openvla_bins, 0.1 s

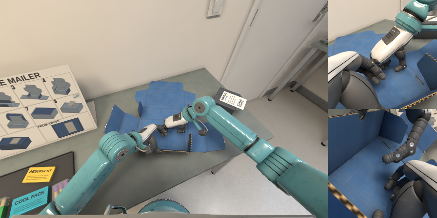R 41 111 655, 0 61 80, -100 -7 5, 26, tips 14 19 106, 16 76 106, 6 44 73. L -3 136 560, 57 58 58, -10 76 -65, 65, tips 15 -5 124, 21 -84 126, 4 -84 125. Base. Head 0 52. Camera 582, 0 -62 -79

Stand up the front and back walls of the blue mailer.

128 128 128 128 128 128 76 128 128 128 128 128 128 128 128 128 128 128 128 128 128 128 126 128 127 128 128 128 128 128 128 128 128 128 128 128 128
